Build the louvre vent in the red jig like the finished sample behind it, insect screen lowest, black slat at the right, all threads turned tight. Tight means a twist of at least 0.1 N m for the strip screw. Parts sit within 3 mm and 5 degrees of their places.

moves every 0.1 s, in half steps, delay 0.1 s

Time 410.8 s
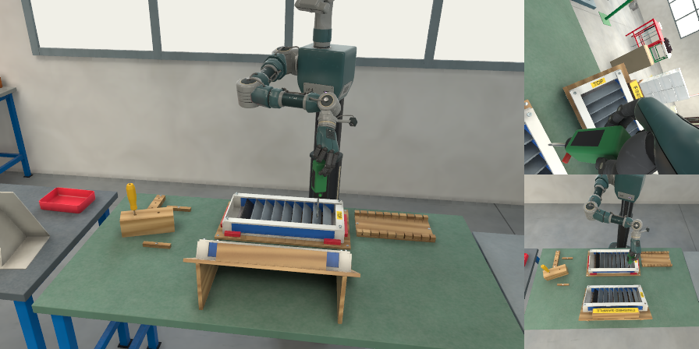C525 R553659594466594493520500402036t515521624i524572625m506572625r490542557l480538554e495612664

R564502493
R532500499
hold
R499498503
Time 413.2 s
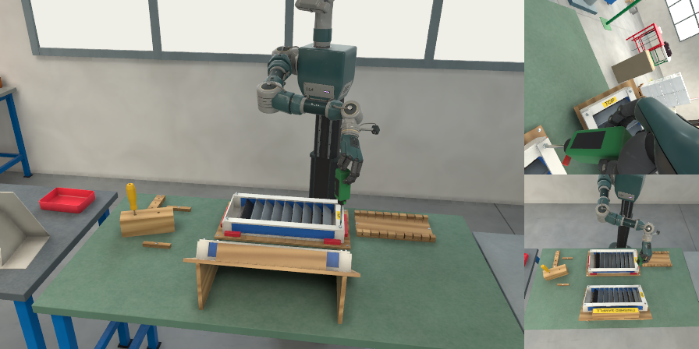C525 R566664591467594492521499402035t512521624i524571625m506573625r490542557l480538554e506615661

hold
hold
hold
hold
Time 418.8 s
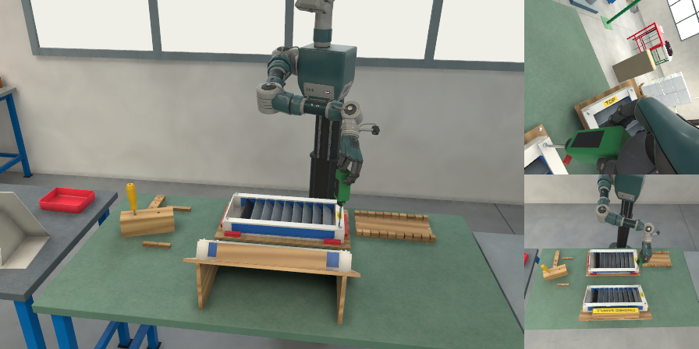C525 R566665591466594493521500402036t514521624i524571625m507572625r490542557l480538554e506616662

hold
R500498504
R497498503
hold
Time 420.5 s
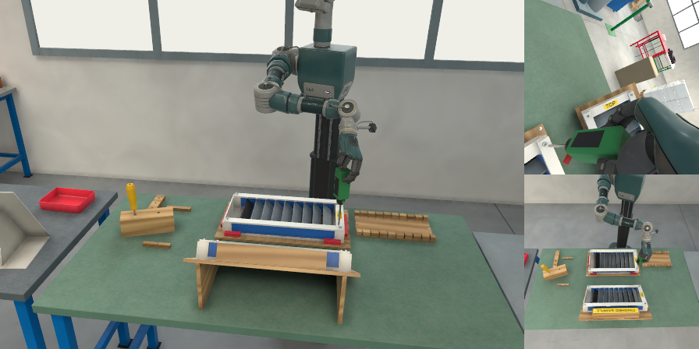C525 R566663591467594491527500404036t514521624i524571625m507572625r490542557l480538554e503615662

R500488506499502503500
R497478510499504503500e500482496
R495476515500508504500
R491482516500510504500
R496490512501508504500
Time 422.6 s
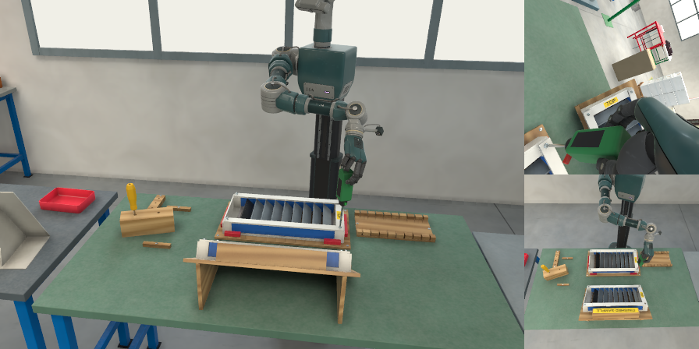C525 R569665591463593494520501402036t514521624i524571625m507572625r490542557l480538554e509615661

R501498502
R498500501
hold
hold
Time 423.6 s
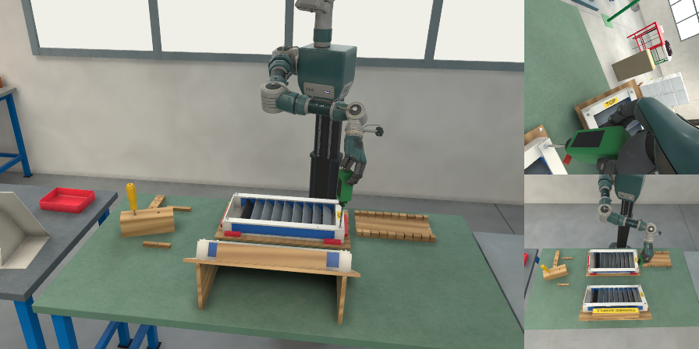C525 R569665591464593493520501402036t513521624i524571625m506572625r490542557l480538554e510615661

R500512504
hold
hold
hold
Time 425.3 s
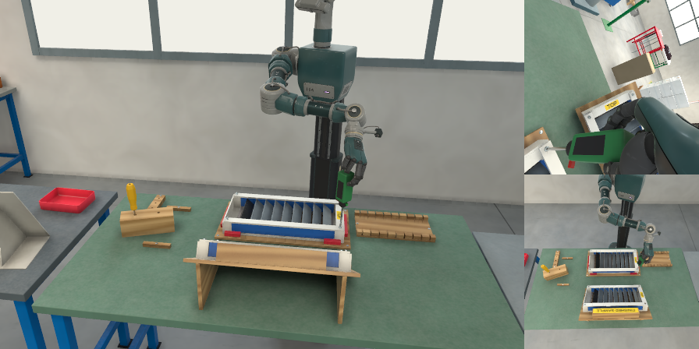C525 R569666590464593491523499403034t503521623i524568624m508573624r490542556l478538555e509616661

R498496505t519540485
hold
R498496505
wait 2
R496496506501494502500
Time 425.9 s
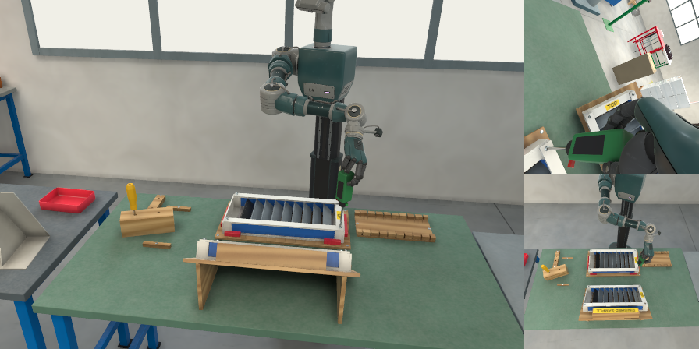C525 R569666590465593492523500403035t505521623i524568624m508573624r490542556l479538554e508616661

R496496508501482502500
R496496508503476501500e476494505
R498498507503476501500
R500498506501476502500
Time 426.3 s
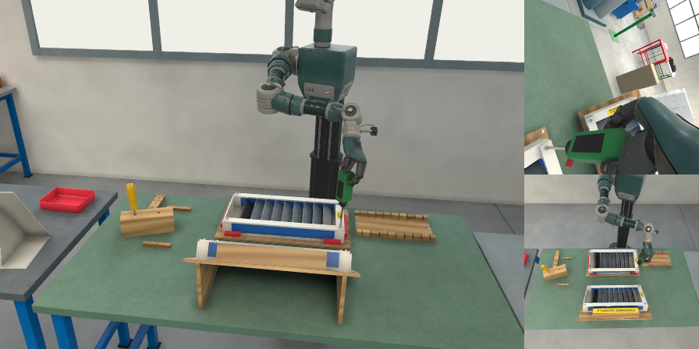C525 R569666591466593487537500407035t510521624i524569625m507572624r490542556l479538554e503615662

R500498506501476502500
R500496504500478500500
R501494504500480500500
R501492502500484500500
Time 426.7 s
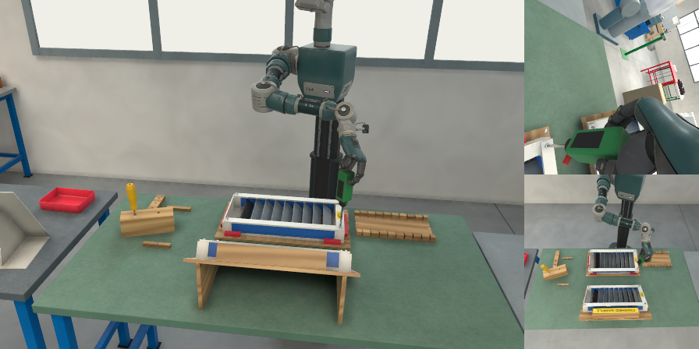C525 R569665591468593482552501415036t515521624i524571625m507572624r490542556l479538554e499615663

R503492501498488501500
R503492503497490499500
R504492505497490499500
hold
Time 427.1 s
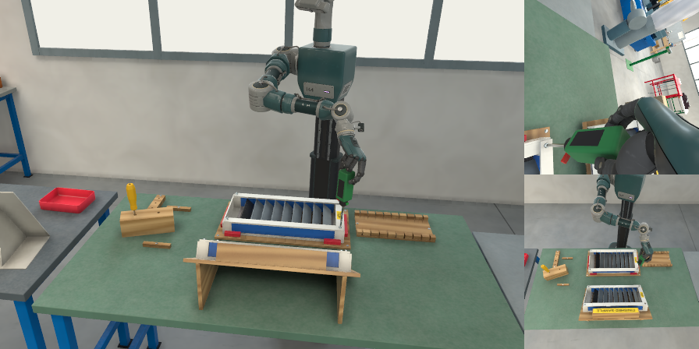C525 R569665591469593479560501420036t518521624i523572626m506571625r490542556l479538554e497614663

Rt503540484
Rt501540484
hold
R499492503e497490499
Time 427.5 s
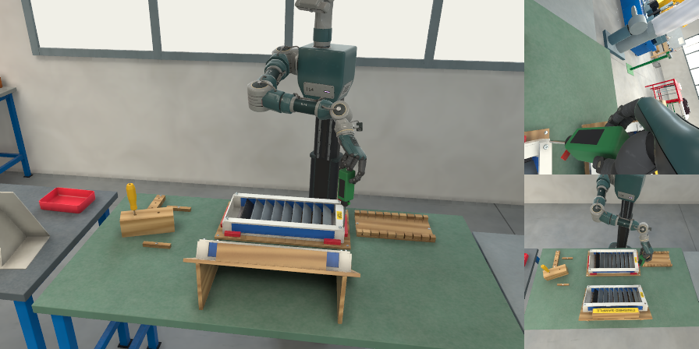C525 R569664591470593478561501421035t519521624i523572625m506571625r490542556l479538554e497614664

R499468503e495480498
R493444503500502500500e490468497
R459448509500510500500e467474508
R420470515500520500500e445480518
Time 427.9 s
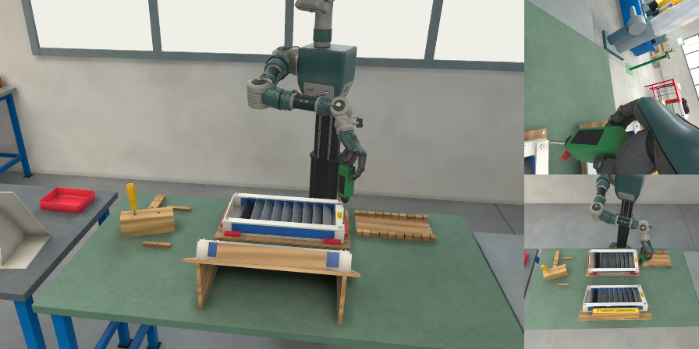C525 R568658591470593478560501420035t519521624i523572625m506571625r490542556l479538554e494609664

R394490518502526499500
R390496520503526501500
R394498518503526501500
R396498518501528502500
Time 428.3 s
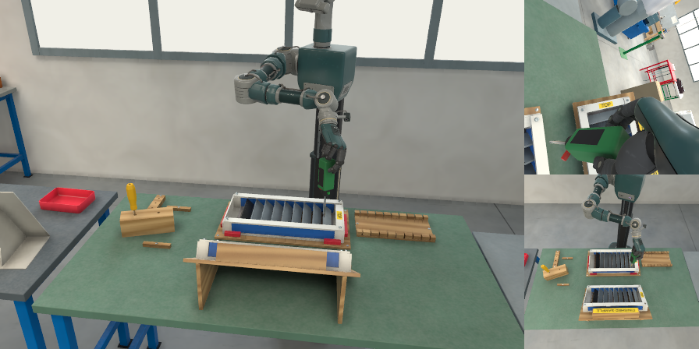C525 R546656595466593485545502411035t519521624i523572625m506571625r490542556l479538554e480609670

R396500518501528502500
R395500516501528502500e445492540
R393502517501526502500
R394500514501526502500
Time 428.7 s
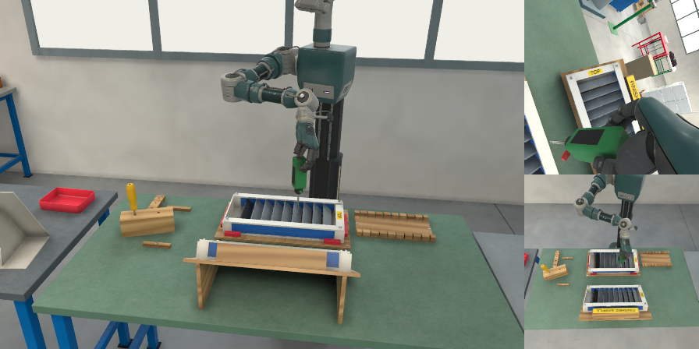C525 R524656598464593492527502404035t519521624i523572625m506571625r490542556l479538554e468608679

R395504516503528501500
R394504514503528501500
R394506514501526502500e462500542
R394504514501526502500e464494541
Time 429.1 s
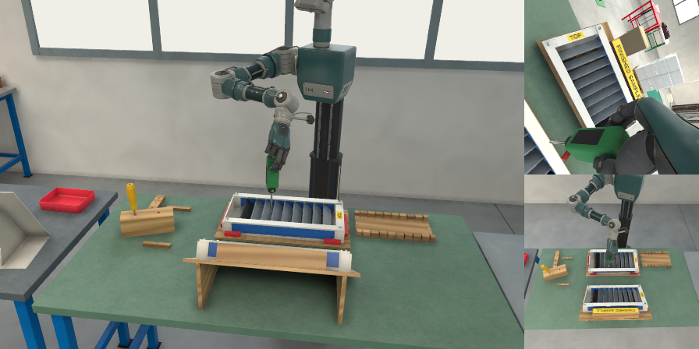C525 R501657601463593500508503400035t519521624i523572625m506571625r490542556l479538554e459609688

R397504515501526502500e468496540
R402504513501526502500e476500533
R424504509501520502500e482500526
R447502507500514500500
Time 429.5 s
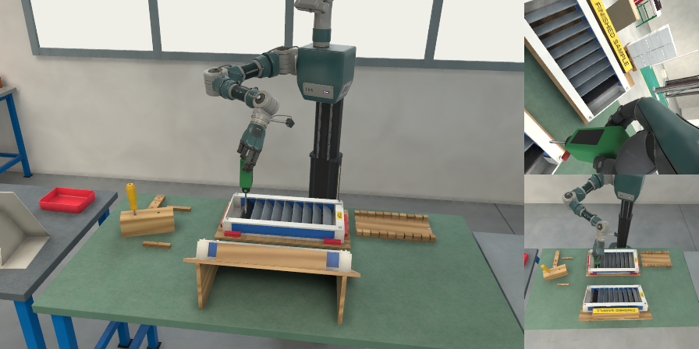C525 R480659604463592507490504401035t519521624i523572625m506571625r490542556l479538554e454608695

R476498505
R494496502501502502500
hold
hold
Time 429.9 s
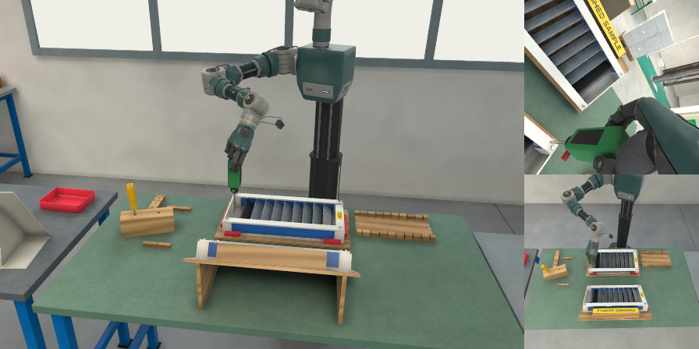C525 R474659605463592509486504401035t519521624i523572625m506571625r490542556l479538554e453608696

hold
hold
hold
R506498500
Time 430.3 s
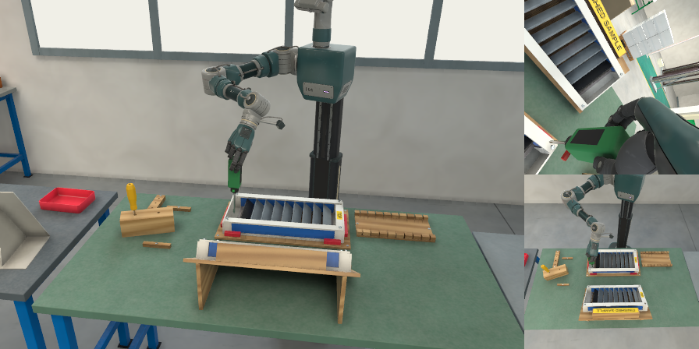C525 R474659605463592509486504401035t519521624i523572625m506571625r490542556l479538554e453608696

hold
hold
hold
R491502504
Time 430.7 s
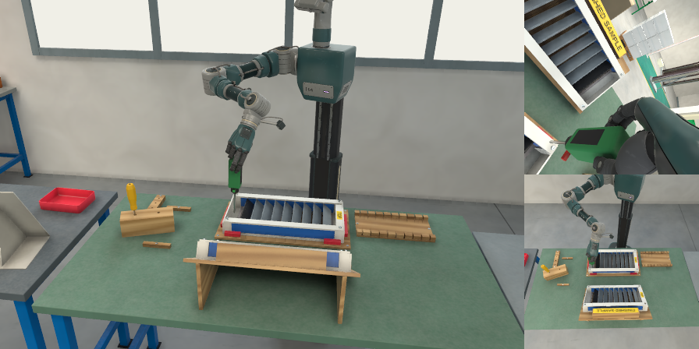C525 R475659605463592509486504401035t519521624i523572625m506571625r490542556l479538554e453608696

R481508505
R473512508
R475512507
R481510505
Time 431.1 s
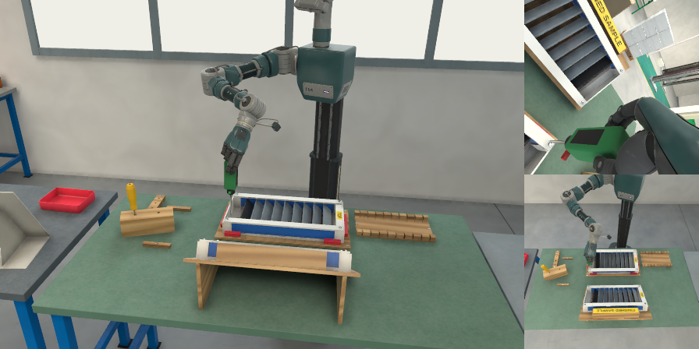C525 R469662606463592509486504401035t519521624i523572625m506571625r490542556l479538554e451609699

R488508502
R496508500
R497506499
R499506498
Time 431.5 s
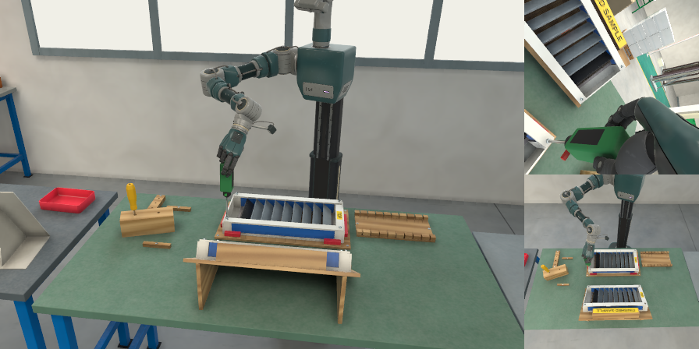C525 R467664606463592509486504401035t519521624i523572625m506571625r490542556l479538554e451610700

R500508500
hold
hold
hold
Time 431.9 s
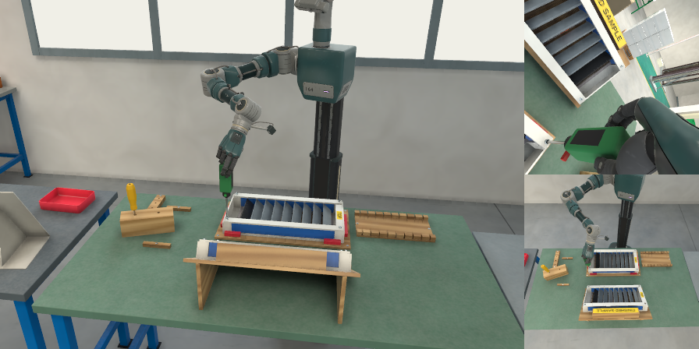C525 R467664605462592509486504401035t517521624i523572625m506571625r490542556l479538554e451611700

R503508503
R506510504
R508510504
R506510504
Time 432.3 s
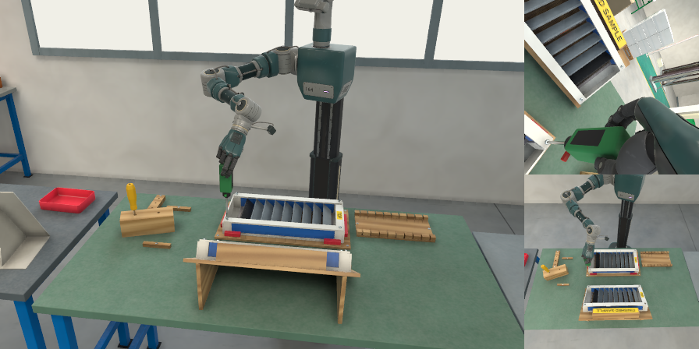C525 R467664605462592509486503401035t517521624i523571625m506571625r490542556l479538554e451611700

hold
hold
hold
R503510503
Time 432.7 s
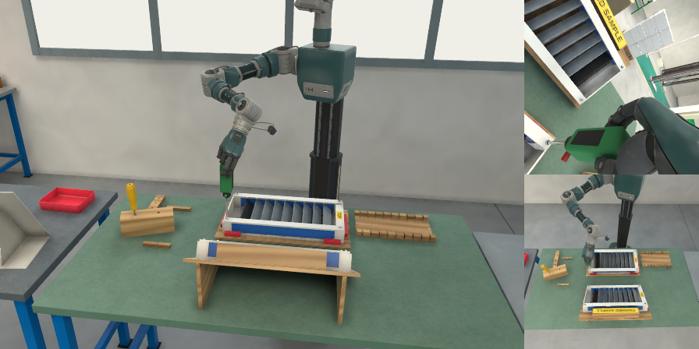C525 R467664605462592508486503401035t517521624i523571625m506571625r490542556l479538554e451611700

hold
hold
hold
R502510506
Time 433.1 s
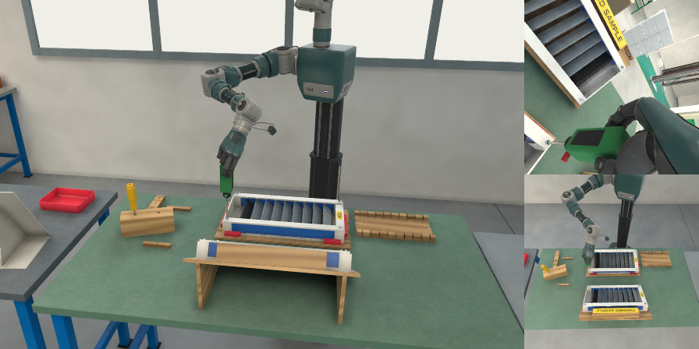C525 R467665605462592509486503401035t517521624i523571625m506571625r490542556l479538554e451611699

hold
hold
R503510503
hold
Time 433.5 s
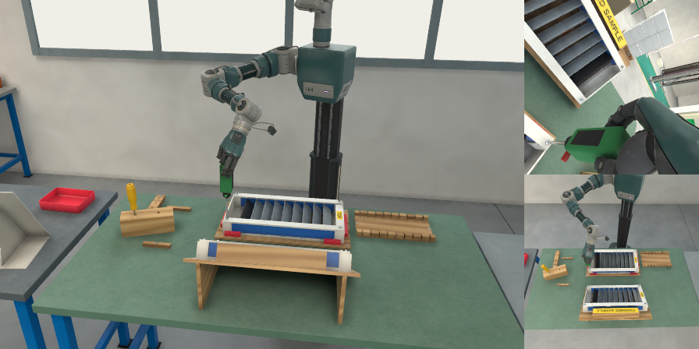C525 R467665606462592508486503401035t517521624i523571625m506571625r490542556l479538554e451611700

R503512503
hold
hold
hold
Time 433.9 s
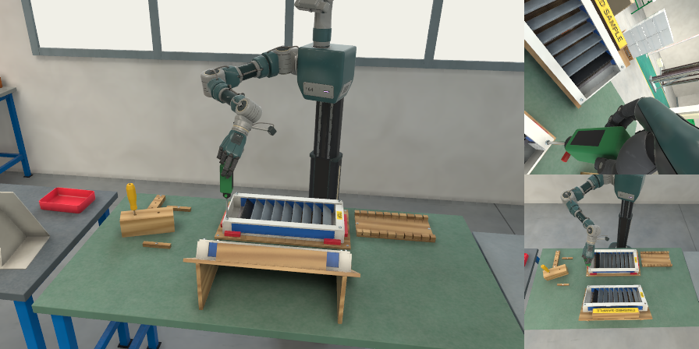C525 R467665605462592508486503401035t517521624i523571625m506571625r490542556l479538554e451611700

hold
hold
hold
hold
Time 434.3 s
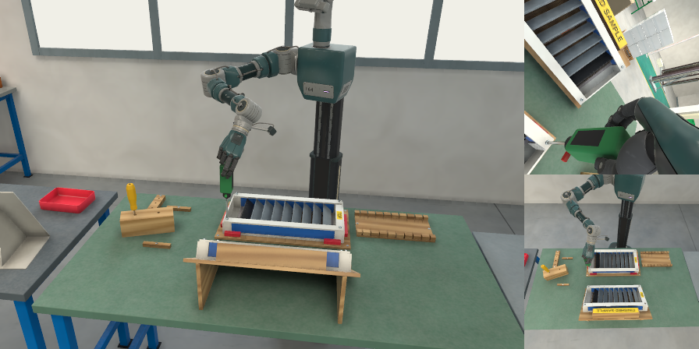C525 R467665605462592508486503401035t517521624i523571625m506571625r490542556l479538554e451611699

hold
R504512505
hold
hold
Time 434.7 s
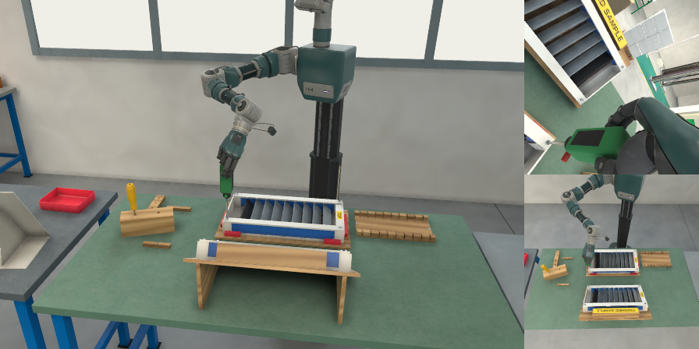C525 R467665605462592508486503401035t517521624i523571625m506571625r490542556l479538554e451611700

R501512504
hold
hold
hold
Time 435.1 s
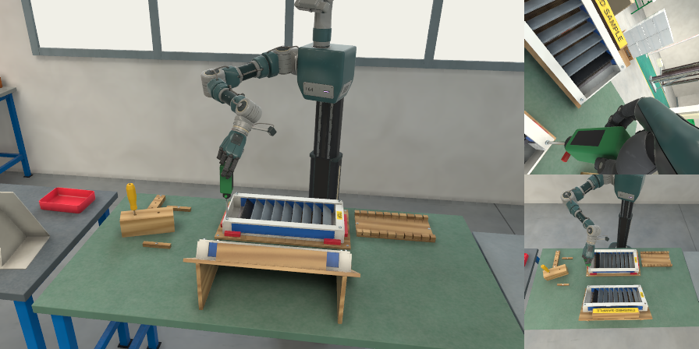C525 R467665605462592508486503401035t517521624i523571625m506571625r490542556l479538554e451611699

hold
hold
hold
hold
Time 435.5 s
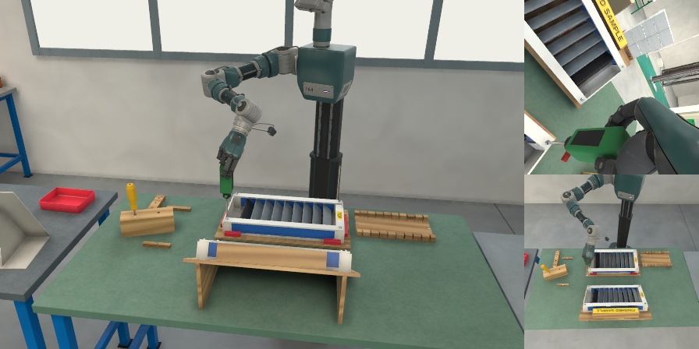C525 R467665605462592508486503401035t517521624i523571625m506571625r490542556l479538554e451611700

hold
hold
hold
hold
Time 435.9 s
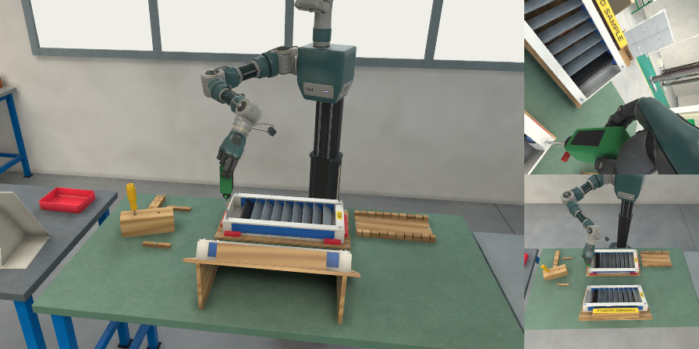C525 R467666605462592508486503401035t517521624i523571625m506571625r490542556l479538554e451611700

R504510505
hold
hold
R502510506502502499500
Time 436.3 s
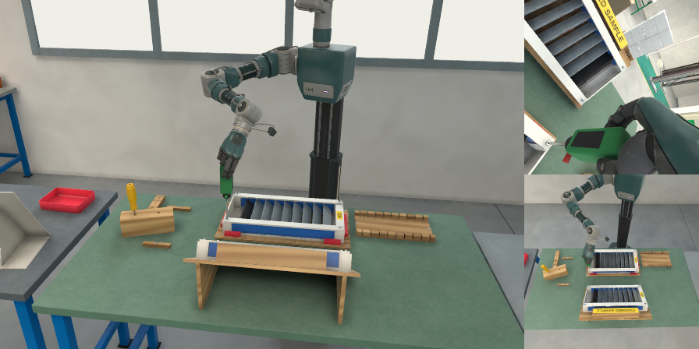C525 R467666605462592508487503401036t512521624i524571625m507572624r490542556l479538554e451612700

hold
Rm499483494
R500506506t512540485i498482495
R500500506t514540485
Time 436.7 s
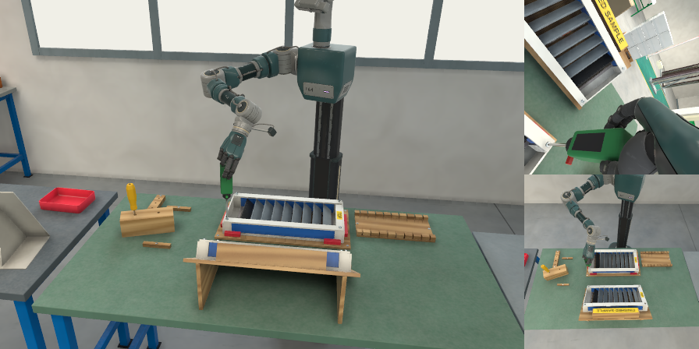C525 R467666605463593507488502401035t508521624i524570625m508573624r490542556l479538554e451612700

R500494506
Rt515539485
hold
R504496505
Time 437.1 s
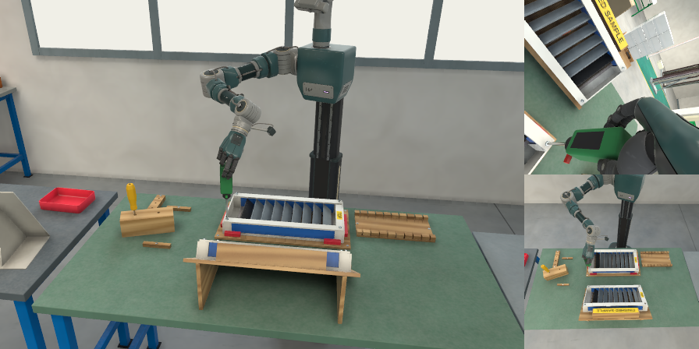C525 R467665606463593508487503401036t515521624i525571625m507572624r490542556l479538554e451611700

hold
hold
R503496503501490502500
R503496503501480502500e492492512
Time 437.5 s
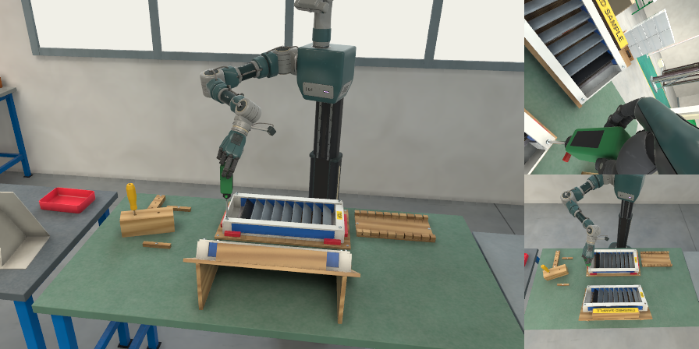C525 R467665606462592507489504401036t516520624i524571625m507572624r490542556l479538554e450611701

R503494503502478499500
R505492502502482499500
R504490500500486500500
R504488500498488501500
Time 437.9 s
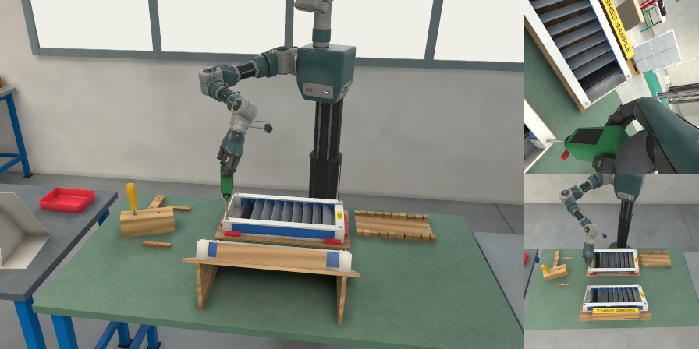C525 R467665606462592503503505400036t521521624i524572625m507571624r490542556l479538554e449610703

R504488500498490501500t502539485
R505492502500490500500
hold
R503498501t501539485
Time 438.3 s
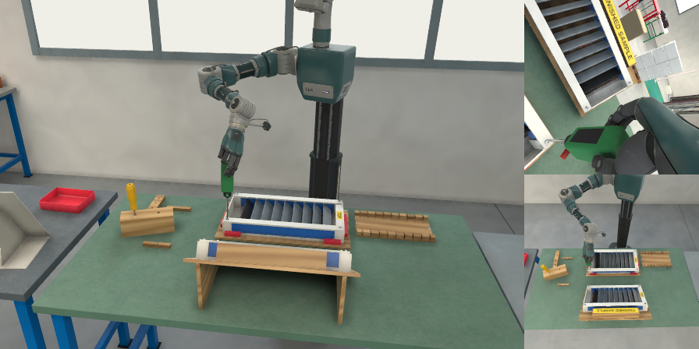C525 R467664606462592500510504401035t521521624i524572625m507571624r490542556l479538554e448609705

hold
hold
R503468503
R506444511
R515448541498506501500e487476522
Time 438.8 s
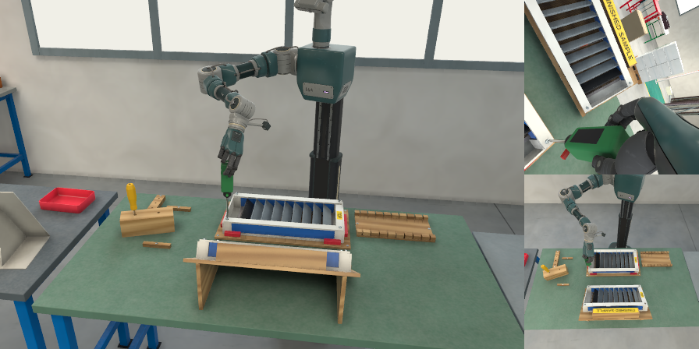C525 R467660606462592500509504401035t521521624i524572625m507571624r490542556l479538554e447607705

R529478579500512500500e479486542
R535498600500514500500
R535506604502516499500
R535510604502516499500
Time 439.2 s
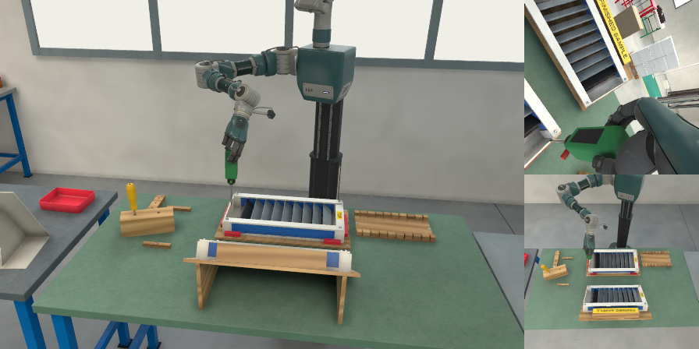C525 R472656622462592502502503400035t521521624i524572625m507571624r490542556l479538554e443606715

R536510602502516499500
R538510601501516502500e488502543
R536508597501516502500
R529506579502512499500
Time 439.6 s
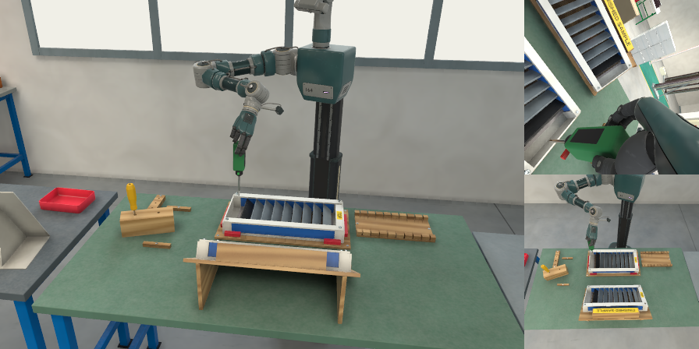C525 R478658643462592506491503400035t521521624i524572625m507571624r490542556l479538554e441607724

R520506554502508499500
R510502526
hold
R505498502502502499500
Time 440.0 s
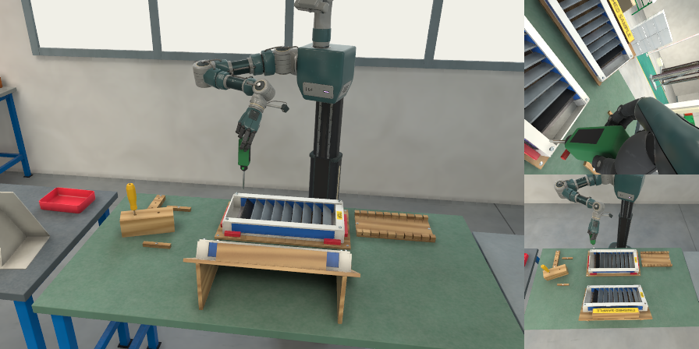C525 R481660652463592508486503401035t521521624i524572625m507571624r490542556l479538554e440608727

hold
hold
R493502503
R479506508
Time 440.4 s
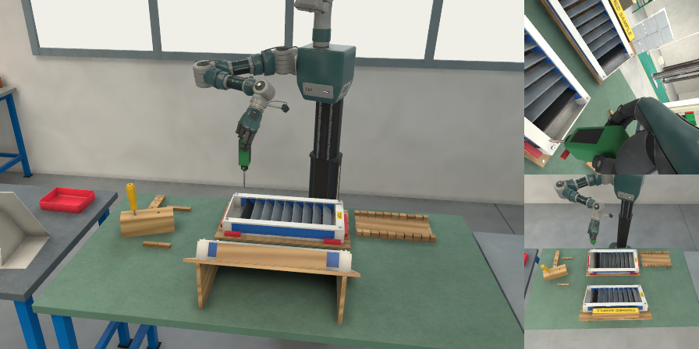C525 R481660652463592509485504401035t521521624i524572625m507571624r490542556l479538554e440608727

R472508511
R474506510
R482506504
R492506501
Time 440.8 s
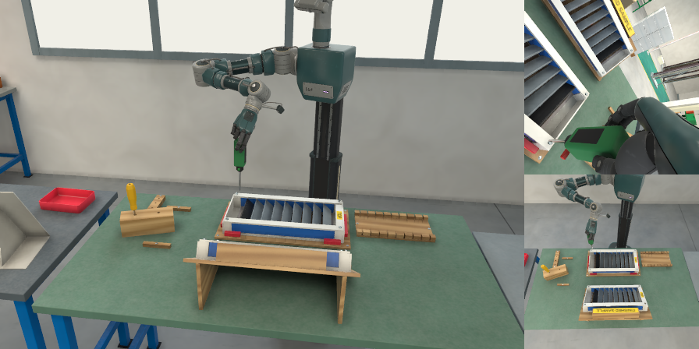C525 R475662654463592509485504401035t521521624i524572625m507571624r490542556l479538554e439609734

R497506499
R498506501
R498506501
R498506501
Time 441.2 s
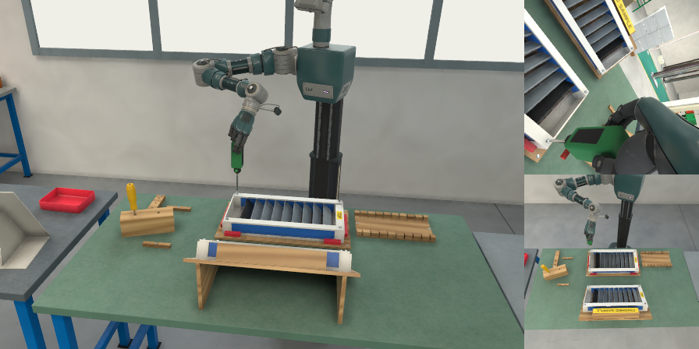C525 R474664654463592509485504401035t521521624i524572625m507571624r490542556l479538554e439609735

hold
hold
hold
R502502499
R502504499
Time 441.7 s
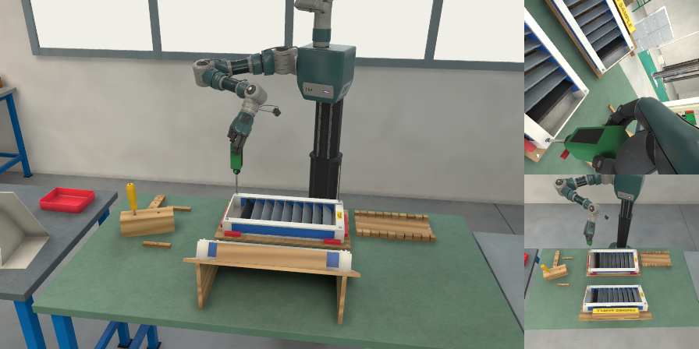C525 R473664654463592509485504401035t521521624i524572625m507571624r490542556l479538554e439609735

hold
R503504501
hold
hold
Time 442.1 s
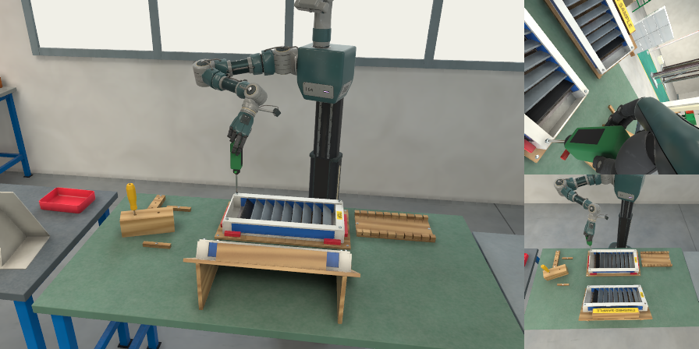C525 R473664654463592509485504401035t520521624i524572625m507571624r490542556l479538554e439609735

hold
R505508502
R508512504
R508514504
